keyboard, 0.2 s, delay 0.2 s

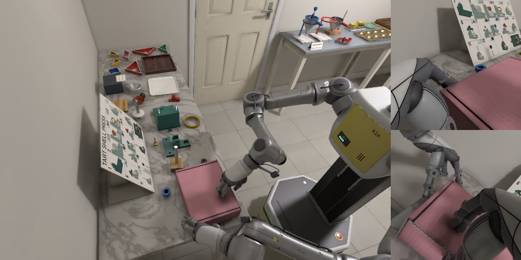R 163 802 423, -10 99 -4, -90 -10 -42, 45, tips 14 20 134, 26 82 135, 7 82 136, -11 43 71. L 48 833 307, -11 81 58, 98 18 -6, 104, tips 9 10 133, 26 -109 136, 7 -113 136, -11 -44 71. Base. Camera 1680, 2 73 69, 100 -3 0

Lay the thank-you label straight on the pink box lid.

R> a1 r18 w30 e1 j2 x1 middle 0 3 1 L> d2 r31 s4 k5 e4 j1 x1
